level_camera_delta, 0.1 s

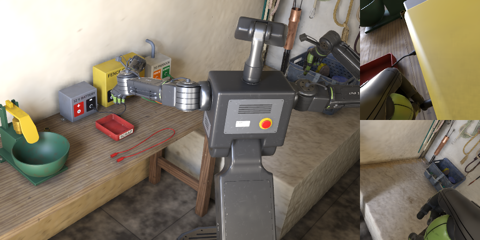R 620 860 1781, -17 99 3, 17 0 99, 15, tips 15 26 124, 15 69 125, 6 43 74, -10 40 66, -21 39 60. L -218 1141 1869, -10 96 25, 58 -15 80, 0, tips 8 -54 118, 18 -44 123, 6 -46 65, -10 -42 57, -22 -41 51. Base. Camera 1181, 4 55 84, 100 -8 0

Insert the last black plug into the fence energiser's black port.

R500500500500500500499t500500500i500500500m500500500r500500500l501500500 L502498500501500500504t507523506i498481502m500502506r500502507l501501505 B500500500
